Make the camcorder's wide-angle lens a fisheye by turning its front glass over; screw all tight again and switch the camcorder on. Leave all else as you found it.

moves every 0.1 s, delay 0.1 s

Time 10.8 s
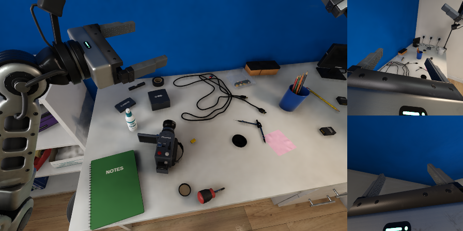C550 R559496333457452576428569502110e605579253 L488540333579507561559520422110e417591262 E503550

R455463491526499490500e497480535
R450467485528498489500e497476534
R446473479529497487500e498473532
R443480473529497486500
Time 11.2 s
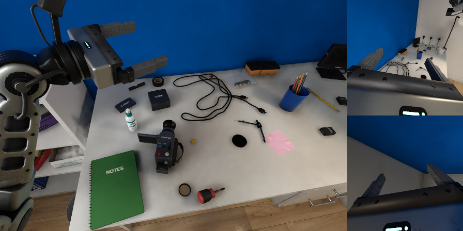C550 R539479330447433552438572530110e604571269 L488540333579507561559520422110e417591262 E503550

R441488469530496484500e498467527
R440498466530495482500
R441509464530494480500
R445520464531493479500e498462519
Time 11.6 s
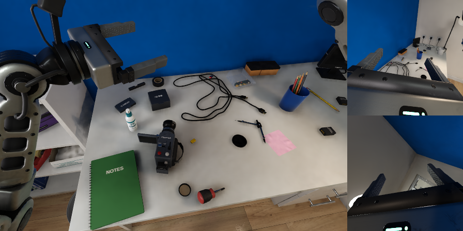C550 R513474317428432516452565559110e602557281 L488540333579507561559520422110e417591262 E503550

R450530466531493478500
R458537470531494477500
R471538475533495476500
R485535482534495476500e502457504
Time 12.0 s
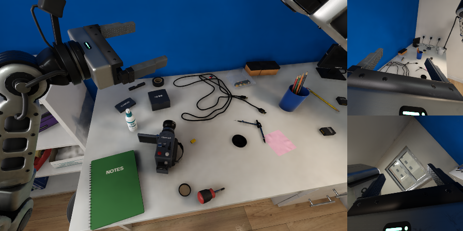C550 R491486302410459482463544582110e601541289 L488540333579507561559520422110e417591262 E503550

R494532488532495475500e501458501
R496534492526495474500
R496538494519494473500
R497542496514494473500e490462501
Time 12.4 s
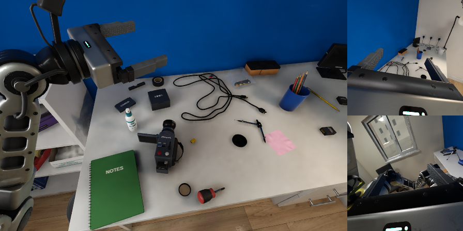C550 R486501296406508466467515593110e601522290 L488540333579507561559520422110e417591263 E503550

R502543500512495473500e490461498
R509541504512497473500e489463496
R515537510511498473500e490466494
R520532513510500474500e489467493
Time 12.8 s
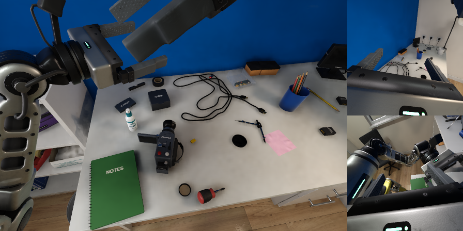C550 R487520296421551465465510593110e597506289 L488540333579507561559520422110e417591263 E503550

R525527515509501475500e490469491
R528522516509502476500e491472490
R530516518509503477500e491473489
R531511518508504479500e491475488
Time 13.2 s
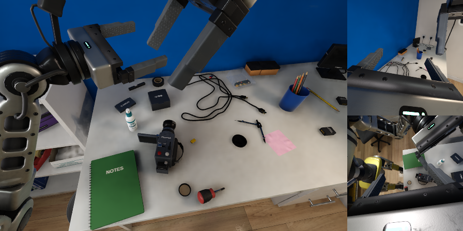C550 R498533302447581475470509595110e593493285 L488540333579507561559520422110e417591262 E503550

R531507517507505481500e492478487
R530504515506505482500e492480488
R529500514506505483500e493482489
R527498513506505485500e494484489
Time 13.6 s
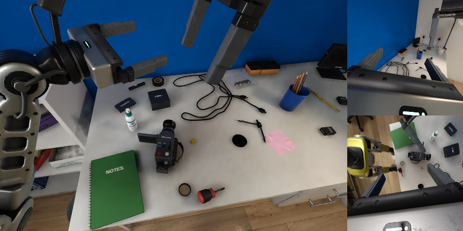C550 R512536310472595488479506598110e589483280 L488540333579507561559520421110e417591263 E503550

R525497510505505487500e495486490
R522496508503504489500e496489491
R519495507503504491500e496491492
R515496506503503493500e497493493
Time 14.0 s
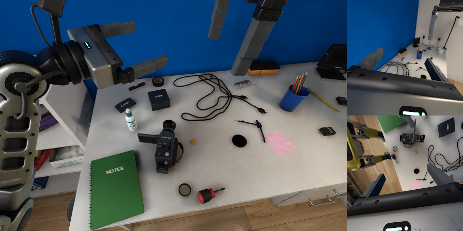C550 R523535315491600496487503599110e587477276 L488540333579507561559520422110e417591262 E503550

R511496504502502495500e498494495
R507498502501502497500
R503499501501501498500
hold
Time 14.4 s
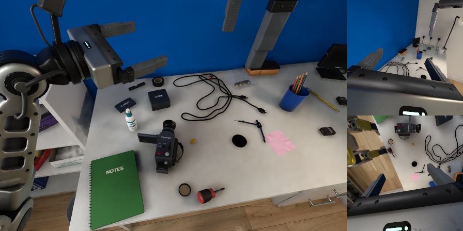C550 R528533317499600500491500600110e586475273 L488540333579507561559520422110e417591262 E503550

R500500500
hold
hold
R500500500500500500460 L502509496493504500467
R500500500500500500460 L504518492487507499500
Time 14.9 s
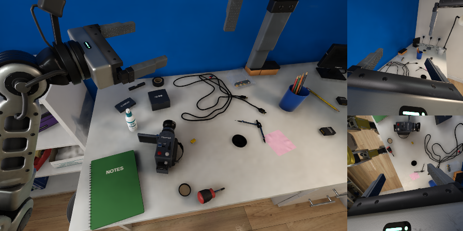C550 R529533317500600500491500600110e586474273 L488540333579507561559520422110e417591262 E503550

R500500500500500500460 L505521490485508499500
R500500500500500500460 L505521490484508500500
R500500500500500500460 L505522490484508502500
R500500500500500500464 L505523490484507503500
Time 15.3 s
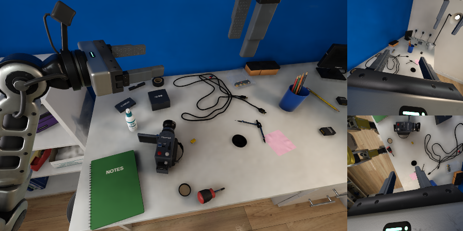C550 R529533317500600500491500600037e586474273 L490548329585518548549501413077e415590262 E503550

L504523490484505504500
L504523490484504505500
L504524489484502507500
L503524490484501508500
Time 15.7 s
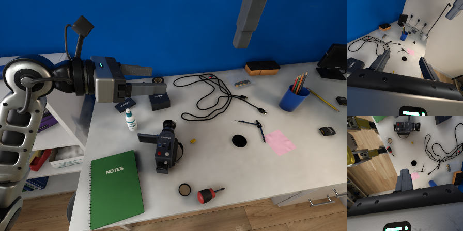C550 R529533317500600500491500600000e586474273 L492559325588534534542482411077e413589263 E503550

L503524490485499509500
L503525490486498510500
L503525490487496511500e504499507
L502524491488495512500
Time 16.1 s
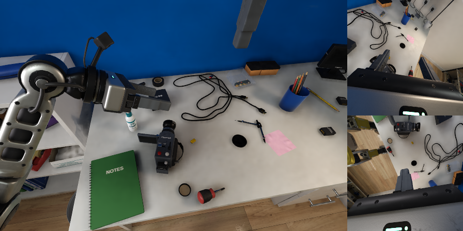C550 R529533317500600500491500600000e586474273 L494570320581552525546468418077e412587265 E503550

L502523491489493512500
L502523492491492512500
L502523492492491512500
L501522492493489513500
